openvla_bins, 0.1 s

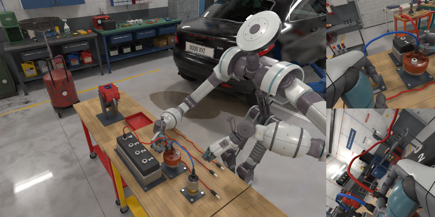R 23 240 1240, 63 40 -67, -78 35 -52, 0, tips 27 43 133, 27 70 134, 9 56 79. L 257 262 1148, -16 64 75, 84 -31 45, 15, tips 24 -33 133, 25 -83 136, 9 -54 93. Base. Camera 1009, -4 -85 -52

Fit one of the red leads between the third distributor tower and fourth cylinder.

128 131 130 128 128 128 1 128 128 128 128 128 128 128 128 128 128 128 128 128 128 128 33 128 128 128 128 128 128 128 128 128 128 128 128
